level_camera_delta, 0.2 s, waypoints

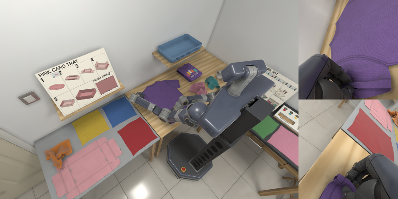R 212 1212 635, -6 100 1, -80 -4 -60, 1, tips 17 45 119, 20 61 124, 4 62 123, -12 62 122, -28 64 109. L -53 1209 848, -5 99 9, -44 6 -90, 0, tips 15 -50 120, 18 -59 126, 3 -53 124, -12 -49 122, -27 -51 109. Base. Camera 1225, 2 81 58, 100 -2 0

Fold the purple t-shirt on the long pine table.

R501501501500500500499t500498502i500496500m500498501r500497500l500497500 L500502500500500500500t505480488i502523491m501507496r500499500l499499500 B500500500
